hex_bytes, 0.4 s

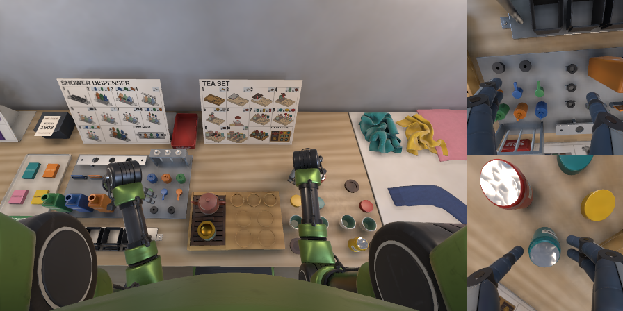R 270 843 365, 0 100 -1, -55 -1 -84, 68, tips 0 -43 146, 12 41 147, -12 42 147. L -371 777 245, 0 100 0, -99 1 17, 126, tips 0 75 145, 12 -74 146, -12 -74 146. Base. Head 0 62. Camera 1694, 0 88 47, 100 0 0

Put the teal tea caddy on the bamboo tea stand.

8008008008008008008FB80085480280079B8018007A4800800800800800800800000800800800800800800800800800800800800800800
